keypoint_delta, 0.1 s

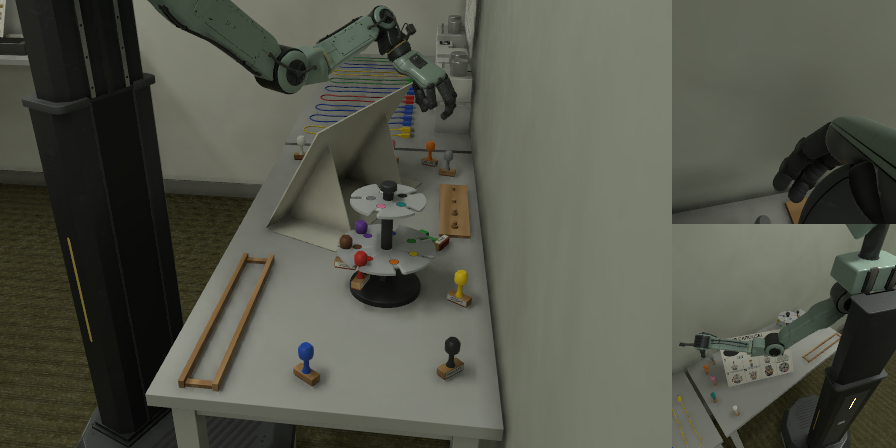R 259 552 1663, 23 96 15, 68 -5 -73, 54, tips 19 20 148, 31 93 150, 9 93 150, -13 48 79. Base. Camera 728, 0 47 88, 100 0 0

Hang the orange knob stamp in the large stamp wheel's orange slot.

R486543508493494515498500533t500500500m500500500r500500500 B500500500
